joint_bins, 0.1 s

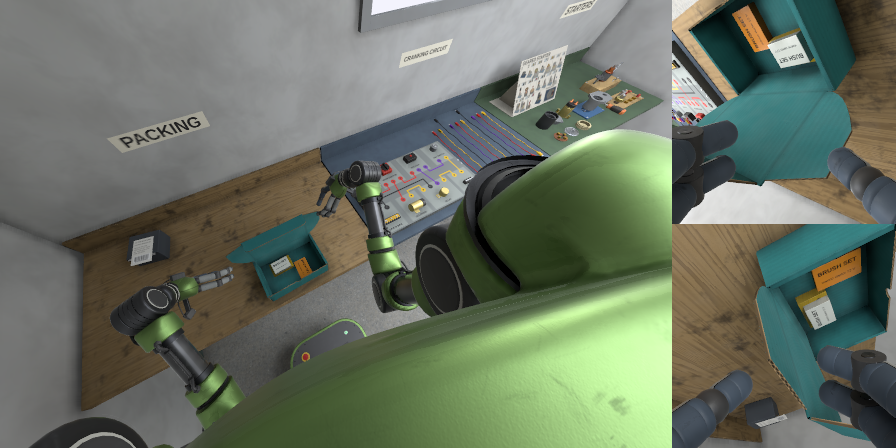R joints 16 4 111 29 -81 -159, 527 -205 227, 1 64 -77, -95 26 20, 39, tips 0 -28 146, 12 28 147, -12 28 147. L joints 14 -12 129 13 -86 -116, 448 182 233, 26 -70 -67, 53 68 -51, 54, tips 0 35 146, 12 -35 146, -12 -36 147. Torso joints 781. Base. Camera 92 -32 919, 44 -24 -87, -48 -88 0

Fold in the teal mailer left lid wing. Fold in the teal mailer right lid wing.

128 128 128 128 128 128 66 128 124 129 128 130 129 128 129 129 129 132 124 135 133 110 94 128 126 128 128 130 128 128 129 128 128 128 128 128
